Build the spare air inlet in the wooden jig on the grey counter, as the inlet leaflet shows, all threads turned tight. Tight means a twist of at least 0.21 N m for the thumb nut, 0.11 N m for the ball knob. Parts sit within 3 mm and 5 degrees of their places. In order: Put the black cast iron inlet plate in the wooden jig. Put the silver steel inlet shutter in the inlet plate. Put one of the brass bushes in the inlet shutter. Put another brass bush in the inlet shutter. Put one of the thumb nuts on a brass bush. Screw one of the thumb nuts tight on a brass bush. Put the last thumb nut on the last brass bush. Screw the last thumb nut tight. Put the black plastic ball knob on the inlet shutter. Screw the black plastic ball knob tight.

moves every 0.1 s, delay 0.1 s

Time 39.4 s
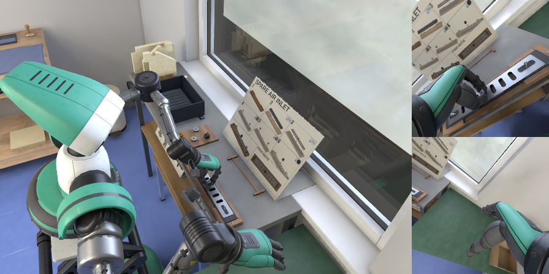C541 R517658336500600500592500538096t515488623i521606624m504606625r487607622l472604602e450677303 L501731452502600500407502463009t516473624i524451625m506446625r490457556l478458550e442670521

L498497499t500503500i500497500m500497500
L498489499500502500500t500507500i500486500m500487500r500501504l500501503
L498481502500504500500t500510500i501480500m500484500
L494475512500507500500t500507500i500482500r500502507l501502506
L489475525500510500500t500502500l500501503e471488527
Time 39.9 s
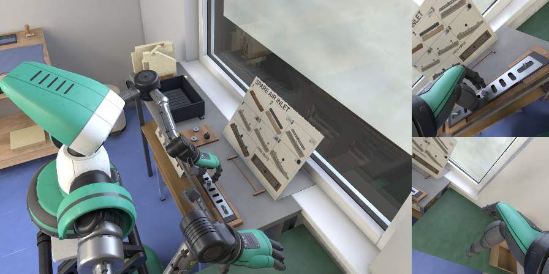C541 R517658336500600500592500538096t515488623i521606624m504606625r487607622l472604602e450677303 L500726453502600500406502466033t516481624i524434625m506432625r490458559l478459553e439668523

L482483539500511500500t500497500r500499503e457492537
L478493550500510500500t500496500r500500502l500500502
L475499554500509501500r500500502
L475500555500509501500r500501503
L475500554501509501500r500500501l501500502
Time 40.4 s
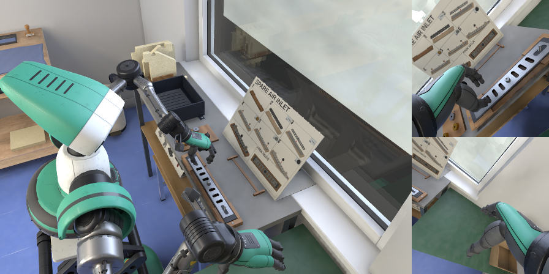C541 R517658336500600500592500538096t515488623i521606624m504606625r487607622l472604602e450677303 L492720472502600500402502481036t516479624i524428625m506429625r490459564l478460557e419667539

L475501554501509501500r500500501e432510519
L476503552500509501500e433509512
L478505549500509501500
L480507542500508501500
L484508534500507501500
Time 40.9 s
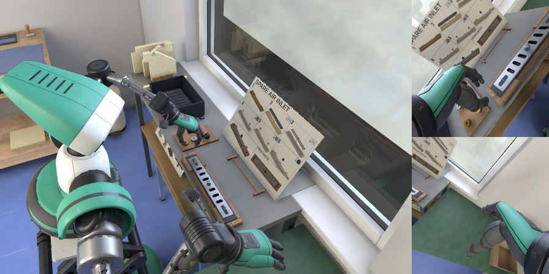C541 R517658336500600500592500538096t515488623i521606624m504606625r487607622l472604602e450677303 L480721498501600500400501497035t516479624i524428625m506429625r490459566l479460559e386673548

L489506524500505500500
L494504515501503500500
L496502508501502500500
L498501505
hold
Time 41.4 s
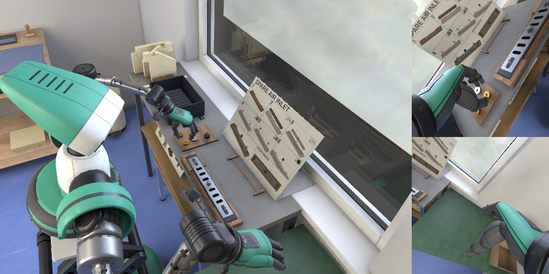C541 R517658336500600500592500538096t515488623i521606624m504606625r487607622l472604602e450677303 L474724509501600500400501505035t516479624i524428625m506429625r490459566l479460559e373676547

L499500501500500501500
hold
hold
hold
L501508503500503500500
L502517506500505500500
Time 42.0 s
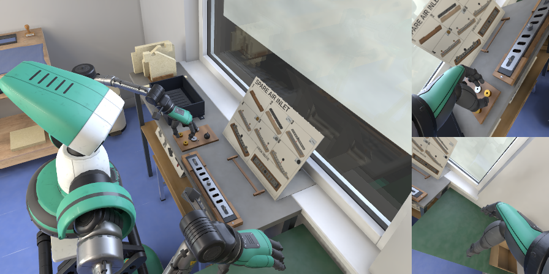C541 R517658336500600500592500538096t515488623i521606624m504606625r487607622l472604602e450677303 L474724510500600500400500506035t516479624i524428625m506429625r490459566l479460559e373676547

L502523506500505500500
L502521504t499498500i500501500m500502500
L501518501t499496500i500504500m500505500
L500512500
L500507500t500497500i500503500m500505500
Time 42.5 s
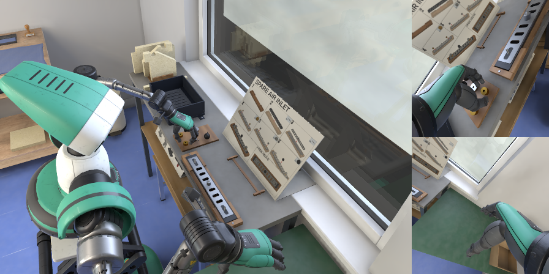C541 R517658336500600500592500538096t515488623i521606624m504606625r487607622l472604602e450677303 L475734512500600500401500511032t515477624i524429625m506431625r490459566l479460559e373678547

Lt500497500i500503500m500505500
Lt500497500i500503500m500505500
Lt500497500i500504500m500505500
Lt500497500i500504500m500505500
Lt500497500i500504500m500505500
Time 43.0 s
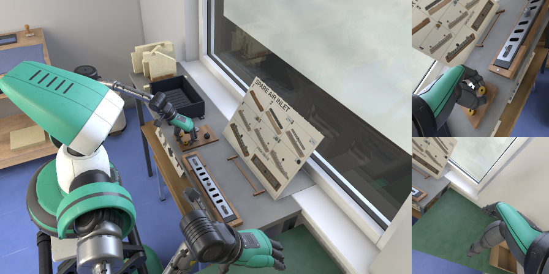C541 R517658336500600500592500538096t515488623i521606624m504606625r487607622l472604602e450677303 L475736512500600500401500511021t515472624i524435625m506438625r490459566l479460559e373678547

Lt500496500i500504500m500500499
Lt500501500i500504500m500499499
Li500504500
Lt500498500i500499500m500501500
Lt500493499i499501499m500503499r500500498l500500499
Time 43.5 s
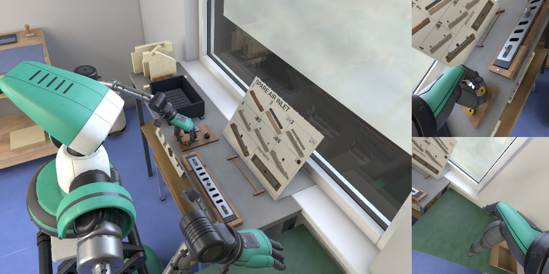C541 R517658336500600500592500538096t515488623i521606624m504606625r487607622l472604602e450677303 L475735512500600500401500511018t515472624i524440625m506439625r490459566l479460559e373678547

Lr500500497l500500497
Lm500503499
Lt501494499i500503500m500504499r500500497l501500498
Lt501493498i500504499r500500497l501499498
Ll501499498
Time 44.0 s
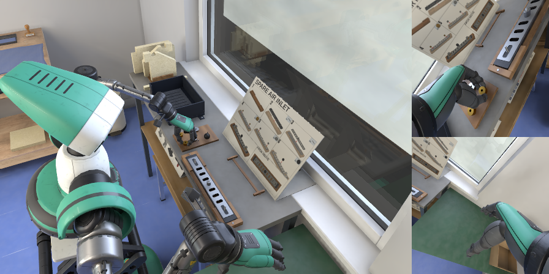C541 R517658336500600500592500538096t515488623i521606624m504606625r487607622l472604602e450677303 L475736512500600500401500511015t515470624i523439625m506439625r490459563l479460556e373678547

L499498500t500491498i499504499m500506498r500500497l500500498
L499492500500499500500i499504499l500500498
L500484500500497500500r500499497l500500498
L501472498500495500500l500499498
L502464493500493500500r500499498l500499498
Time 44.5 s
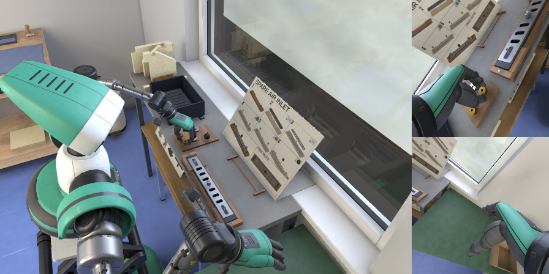C541 R517658336500600500592500538096t515488623i521606624m504606625r487607622l472604602e450677303 L475732512500600500400500509014t515469625i524440625m506440625r490459559l479460553e373678547

L508467478500492500500t501490497r500499498
L514476464500491500500l500499499e536486504
L519488453500491500500t501489496i499505498m500506497r500499499
L520494449500492500500t501489497
L520498447500493500500
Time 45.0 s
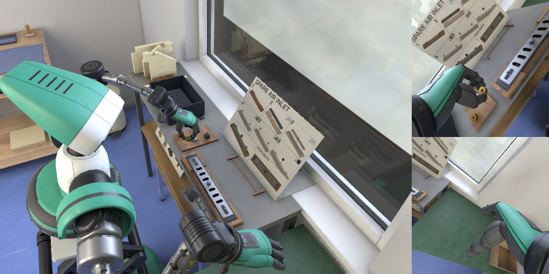C541 R517658336500600500592500538096t515488623i521606624m504606625r487607622l472604602e450677303 L480720499500600500400500496014t515469624i524440625m506440625r490458556l478458551e385673548

L520498448500493500500e563485486
L521498448499493499500
L520498448499493499500
L520498447500493500500
L520498447500492500500e558490461
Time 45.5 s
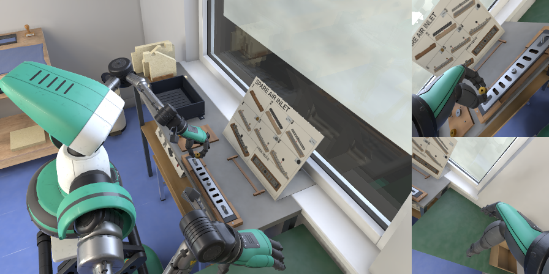C541 R517658336500600500592500538096t515488623i521606624m504606625r487607622l472604602e450677303 L490719473500600500401500484014t515469624i524441625m507440625r490458556l478458551e416667540

L520499448500492500500e552490458
L520498448500493499500e546492455
L519498448500493499500e542497452
L519498448500493499500e537498450
L519499448500493500500e532499448
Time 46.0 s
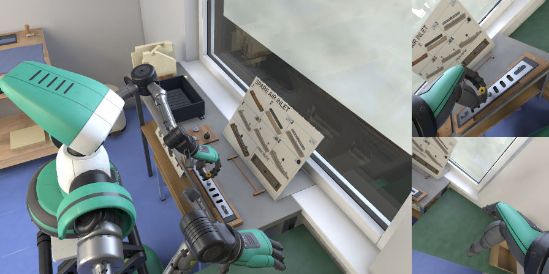C541 R517658336500600500592500538096t515488623i521606624m504606625r487607622l472604602e450677303 L500718447500600500404500471014t515469624i524441625m507440625r490458556l478458551e442663519

L520498449500493500500e527498445
L519498452499493499500e521500448
L516501459499494499500
L513509476499496499500e510513473
L511516493e507521488
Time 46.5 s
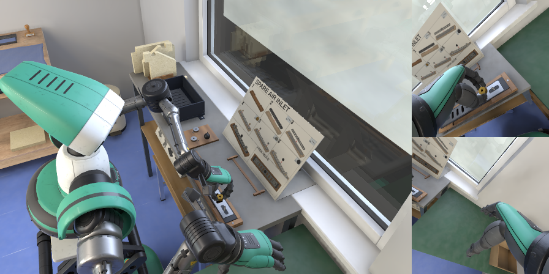C541 R517658335500600500592500538096t515488623i521606624m504606625r487607622l472604602e450677303 L510718421500600500409500459014t515469624i524441625m507440625r490458556l478458551e455664490

L507516505500499499500e503518501
L504510506
L501505505
L500503502
L500502501
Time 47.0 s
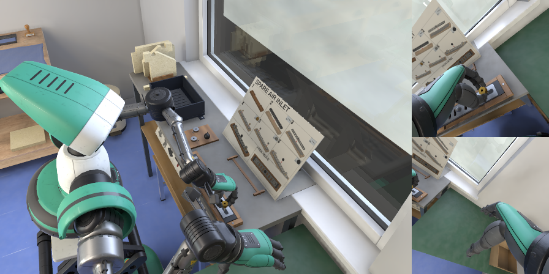C541 R517658336500600500592500538096t515488623i521606624m504606625r487607622l472604602e450677303 L513724422501600500409501458014t515469624i524441625m507440625r490458556l478458551e456669490

Lt501488497i500504499m499507497
hold
hold
hold
L500500501
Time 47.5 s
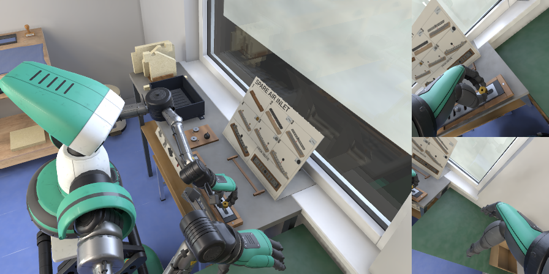C541 R517658336500600500592500538096t515488623i521606624m504606625r487607622l472604602e450677303 L513724422501600500409501458013t515469624i525440625m506441625r490458556l478458551e456670491

L500501503e500506503
L501502503e500510504
L501502503e501511501
L501502502e500507502
Le500505501
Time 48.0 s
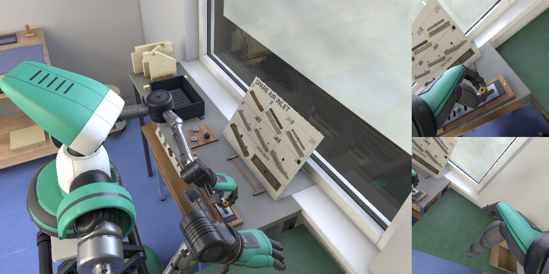C541 R517658336500600500592500538096t515488623i521606624m504606625r487607622l472604602e450677303 L513725423501600500409501458013t515469624i525440625m506441625r490458556l478458551e456673492

L500502501
L500502501
L500503501
L500503501
L499504500
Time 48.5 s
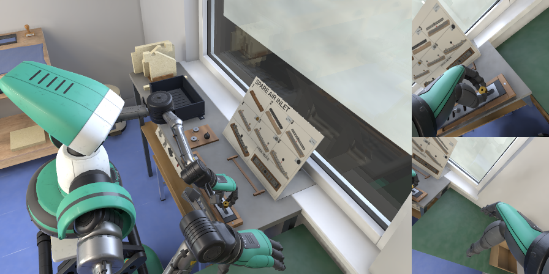C541 R517658336500600500592500538096t515488623i521606624m504606625r487607622l472604602e450677303 L513727424501600500409501458013t515469624i525440625m506441625r490458556l478458551e456674492

L499505500
L500506500
L500506500
L499505500
L499505500
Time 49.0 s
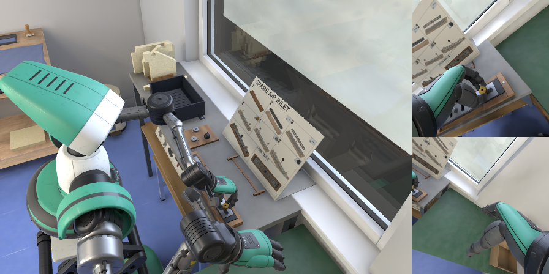C541 R517658336500600500592500538096t515488623i521606624m504606625r487607622l472604602e450677303 L513730424501600500409501458013t515469624i525440625m506441625r490458556l478458551e456676492

L499504500
L500504500
L500503500e500508500
L500503500i498505498m500505498e500512500
Le500510500
